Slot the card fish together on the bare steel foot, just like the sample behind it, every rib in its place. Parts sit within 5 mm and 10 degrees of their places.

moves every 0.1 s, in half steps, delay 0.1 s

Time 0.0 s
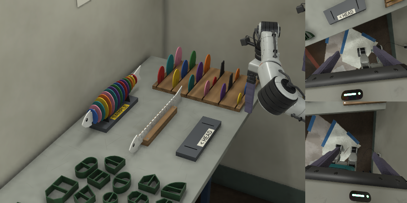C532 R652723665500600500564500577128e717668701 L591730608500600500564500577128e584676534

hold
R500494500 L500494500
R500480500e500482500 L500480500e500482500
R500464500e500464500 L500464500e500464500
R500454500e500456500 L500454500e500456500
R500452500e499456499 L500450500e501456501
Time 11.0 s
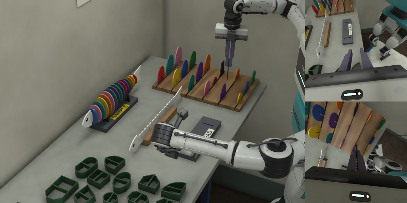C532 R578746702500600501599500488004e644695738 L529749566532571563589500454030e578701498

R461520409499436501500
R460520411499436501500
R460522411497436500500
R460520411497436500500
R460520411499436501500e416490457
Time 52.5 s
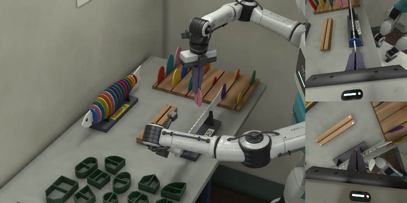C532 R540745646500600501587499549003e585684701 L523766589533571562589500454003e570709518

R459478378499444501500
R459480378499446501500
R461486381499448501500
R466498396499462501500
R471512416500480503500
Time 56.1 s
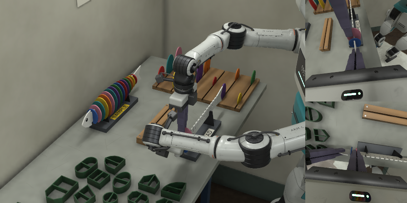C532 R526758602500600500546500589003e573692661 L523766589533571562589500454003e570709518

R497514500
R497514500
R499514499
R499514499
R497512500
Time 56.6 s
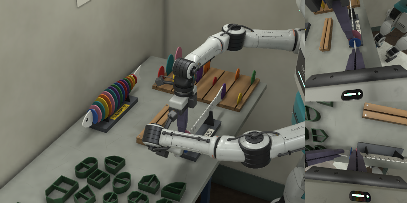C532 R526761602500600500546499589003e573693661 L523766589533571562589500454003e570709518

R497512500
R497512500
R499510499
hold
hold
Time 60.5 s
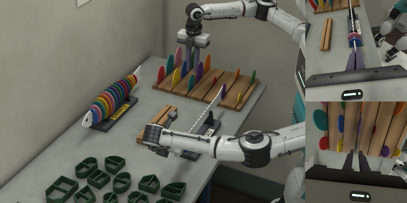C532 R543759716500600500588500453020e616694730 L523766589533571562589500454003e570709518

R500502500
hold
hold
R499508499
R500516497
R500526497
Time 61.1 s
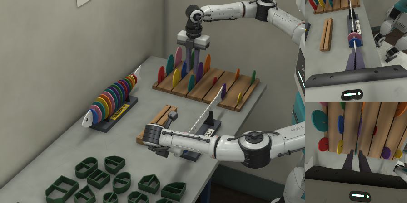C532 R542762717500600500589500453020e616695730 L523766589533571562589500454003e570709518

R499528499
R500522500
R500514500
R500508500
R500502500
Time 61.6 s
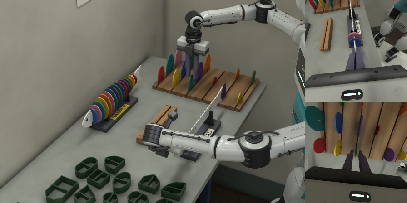C532 R542768717500600500589500453020e616697730 L523766589533571562589500454003e570709518

hold
R500498500500500500480
hold
R500500500
hold
hold
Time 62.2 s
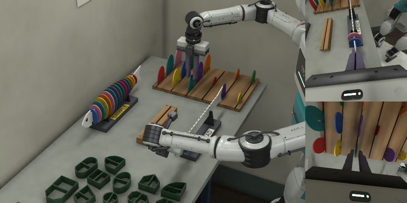C532 R542768717500600500589500453008e616697730 L523766589533571562589500454003e570709518

hold
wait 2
R500486500
R500470497
R499446490
R497430475500496500500e492472494
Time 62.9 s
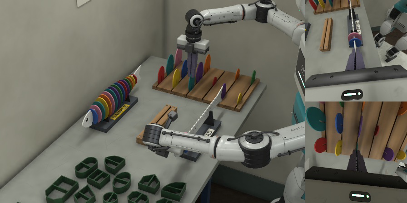C532 R542763716500600500588500453004e616695730 L523766589533571562589500454003e570709518

R493430439500478500500
R490440404500458500500
R487456381499448499500
R487470375499446499500
R488478374500444500500
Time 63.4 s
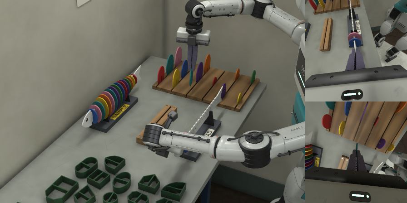C532 R540747693500600500599500484004e606689724 L523766589533571562589500454003e570709518

R487478373500444500500e442478450
R487478373499444499500
R487478373499444499500
R487480373497444500500
R487478373499444501500
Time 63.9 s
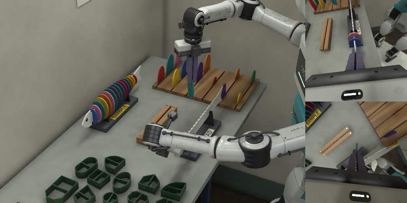C532 R537741661501600501594499533004e592685710 L523766589533571562589500454003e570709518

R488478374499444501500
R486478374499444501500
R486482374500444500500
R487486375500446500500
R490500392499462501500
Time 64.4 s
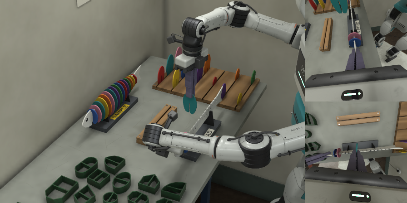C532 R533735622501600501559499581004e576681677 L523766589533571562589500454003e570709518

R491512414499480501500
R493522448499492501500
R497524477
R499514496
R500504500
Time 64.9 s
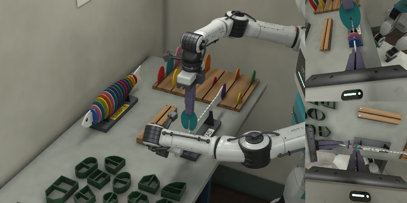C532 R532739605500600501546499589004e574683666 L523766589533571562589500454003e570709518

hold
hold
R499508501
R499518501
R499524501
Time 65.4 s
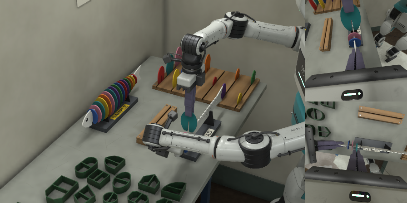C532 R532741605500600500546500589004e574684666 L523766589533571562589500454003e570709518

R499526501
R500528500
R500530500
R500532500
R500530500e500510506
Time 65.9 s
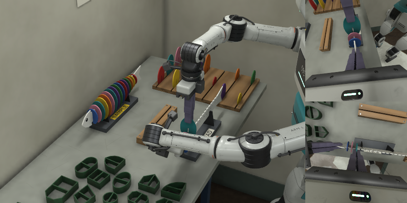C532 R532749605500600500546500589004e573688667 L523766589533571562589500454003e570709518

R500530500e500510506
R500530500e499510501
R500532500
R500530500
R500524500
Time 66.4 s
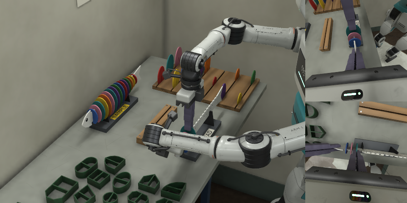C532 R532757605500600500546500589004e573691668 L523766589533571562589500454003e570709518

R500518500
R500510500
hold
hold
R500500500
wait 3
R500500500500500500510
R500500500500500500509
hold
hold
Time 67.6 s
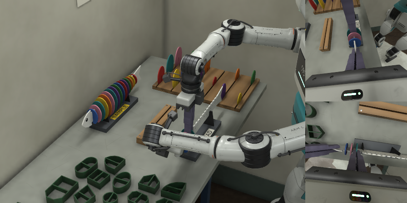C532 R532758605500600500547500589004e573692668 L523766589533571562589500454003e570709518

hold
hold
R500496500
R500486500
R500468500
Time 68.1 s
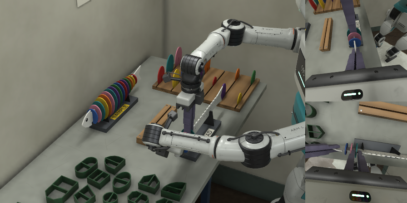C532 R532757605500600500547500589013e573691668 L523766589533571562589500454003e570709518

R500444503
R507432516500504500508
R521440547500516500500
R536460577500530500500
R547486599500546500500
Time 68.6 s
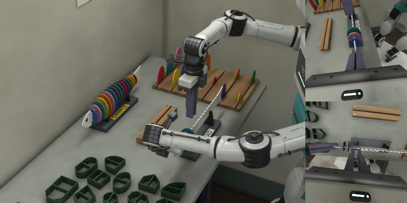C532 R535743613500600500554500584013e575685673 L523766589533571562589500454003e570709518

R554504612499556499500
R556514616500560497500
R554520615501562499500
R554522615501562499500
R556520616500560497500e581512597
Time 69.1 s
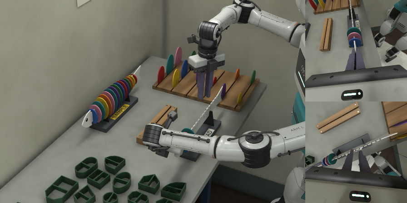C532 R551746647499600500592501538021e591686710 L523766589533571562589500453003e570709518

R556520616500560497500e590512588
R554520615501562499500e595512577
R554520615501562499500
R553520614500560497500
R554526612500560497500
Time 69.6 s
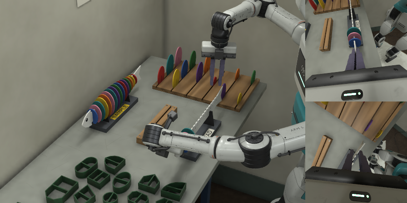C532 R565751679499600499598500481021e620691732 L523766589533571562589500454003e570709518

R550530602501552499500
R540536584501534499500
R529538561501516499500
R515532533501506499500
R506524514
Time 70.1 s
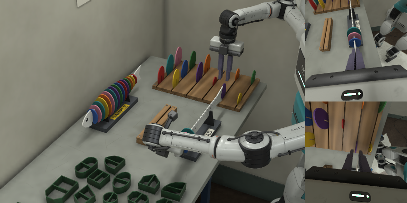C532 R575760699500600499588500453021e640697738 L523766589533571562589500454003e570709518

hold
R500502500
hold
hold
R499508499
R499516499
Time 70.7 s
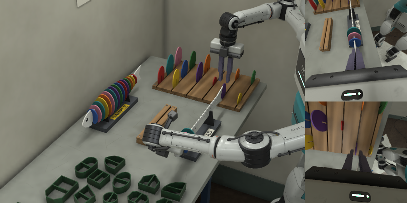C532 R575762700500600500588500453021e640697738 L523766589533571562589500454003e570709518

R500522497
R500526497
R500522500
R500514500
R500506500
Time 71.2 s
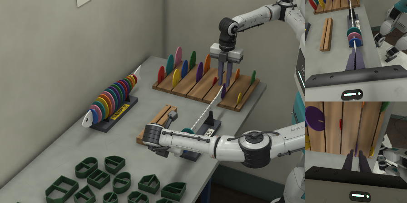C532 R575768699500600500588500453021e640698738 L523766589533571562589500454003e570709518

R500502500
R500500500501500501480
hold
R500500500500500500500
hold
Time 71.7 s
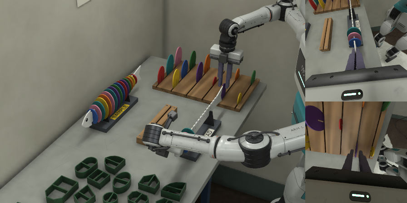C532 R575768699500600500588500453021e640698738 L523766589533571562589500454003e570709518

hold
hold
hold
hold
R500486500
R500470500
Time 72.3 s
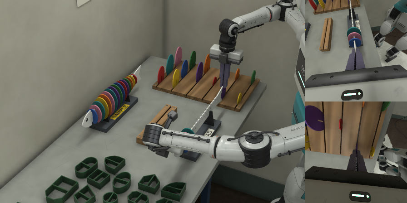C532 R575768699500600500588500453004e640698738 L523766589533571562589500454003e570709518

R500448500
R500426500
R499410493
R493406484501494499500
R486426469501474499500e456472490
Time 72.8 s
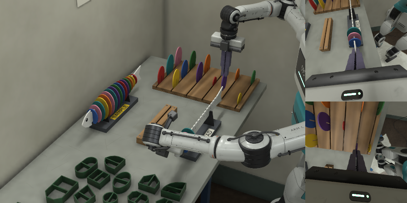C532 R575749698499600500589501454004e637694737 L523766589533571562589500454003e570709518

R481450452499452499500
R476468442499442499500
R472478438500438500500
R472486435500438500500
R474488436500438500500
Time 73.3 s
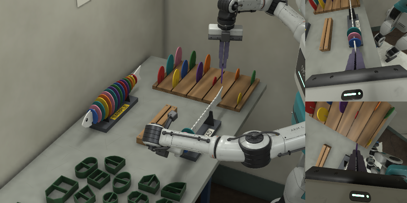C532 R569737684500600501600500502004e620688732 L523766589533571562589500454003e570709518

R474490436499438501500e447480471
R472492435497438500500
R472494435499438499500
R472494435500436500500
R472496435499436501500
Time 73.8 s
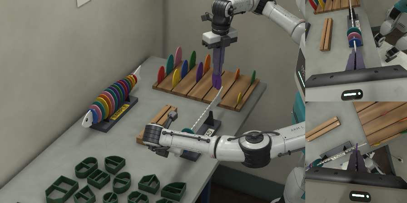C532 R561735665501600500581499559004e604684722 L523766589533571562589500454003e570709518

R474500436499440501500
R474510436500452500500
R475520440500466500500e459498459
R483524460499482501500
R492522483
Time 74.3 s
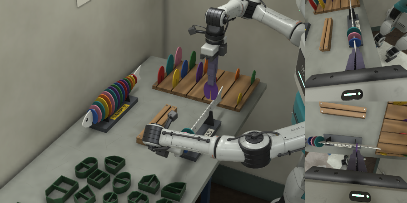C532 R554738648501600501547499588004e592684711 L523766589533571562589500454003e570709518

R499514496
hold
hold
hold
R499508501
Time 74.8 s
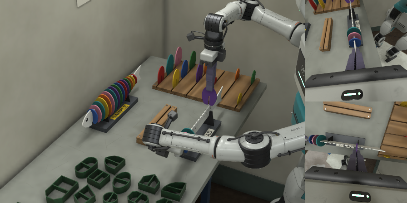C532 R554740647500600500546500589004e592685711 L523766589533571562589500454003e570709518

R499516501
R499522501
R500526500
R500528500
R500528500
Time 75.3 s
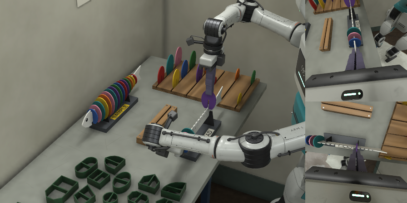C532 R554746647500600500546500589004e592688711 L523766589533571562589500454003e570709518

R500530500
R500530500
R500530500
R500530500
R500530500
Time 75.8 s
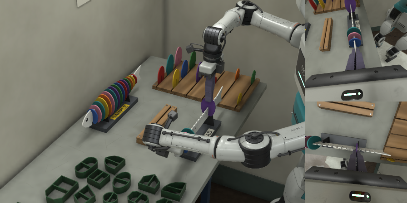C532 R554754647500600500546500589004e592691712 L523766589533571562589500454003e570709518

R500528500
R500524500
R500518500
hold
hold
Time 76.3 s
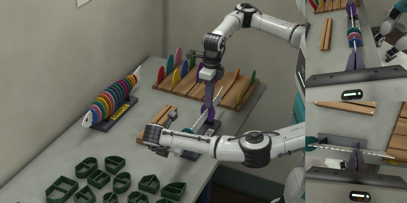C532 R554759647500600500546500589004e592694712 L523766589533571562589500454003e570709518

R500500500
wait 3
R500500500500500500510
R500500500500500500509
hold
hold
R500496500
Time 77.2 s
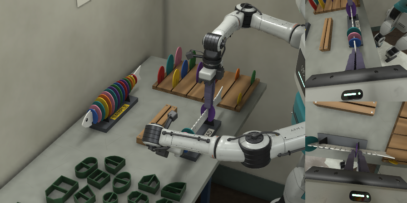C532 R554759647500600500546500589013e592694712 L523766589533571562589500454003e570709518

R500486500
R499466501
R500442503
R513432516500504500508
R534442546500516500500
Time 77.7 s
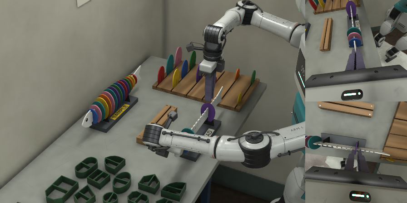C532 R555747649500600500548500588013e593689713 L523766589533571562589500453003e570709518

R552464575500532500500
R566490595500546500500
R573508602501556499500
R575516605500560497500
R575520605500560497500
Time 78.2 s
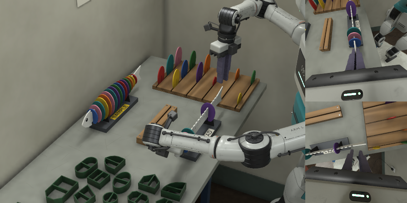C532 R570744671499600500577501563021e613690728 L523766589533571562589500453003e570709518

R575522605501560499500
R575522605501560499500
R574522604501560499500
R573520605501560499500
R574520607501560499500e629526483
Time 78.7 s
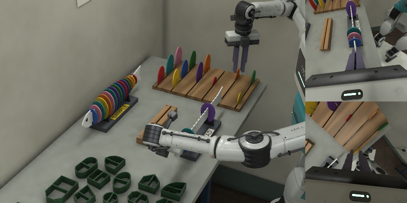C532 R593750704499600500600501504021e659698738 L523766589533571562589500453003e570709518

R575522605501560499500e616530473
R573526602501558499500
R567532597501552499500
R557538581501536499500
R540538558503518500500
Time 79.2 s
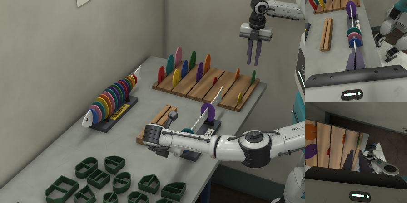C532 R612759731500600499590500456021e686704729 L523766589533571562589500454003e570709518

R522534531e518508487
R507524513
R501512504500500500500
hold
hold
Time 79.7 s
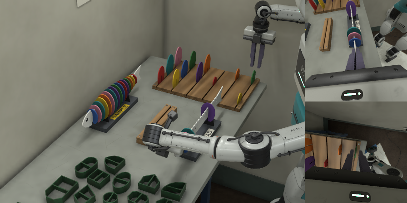C532 R615764735500600500588500453021e689705727 L523766589533571562589500453003e570709518

hold
R499510499
R499522499
R499532499
R500538500
R500530500
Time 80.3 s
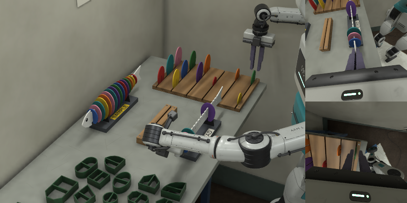C532 R615770735500600500588500453021e689704727 L523766589533571562589500453003e570709518

R500518500
R500508500
hold
R500500500
R500500500500500500480
hold
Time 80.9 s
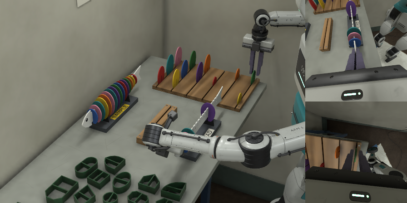C532 R615773735500600500588500453021e690704727 L523766589533571562589500454003e570709518

hold
hold
hold
hold
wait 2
R500488500
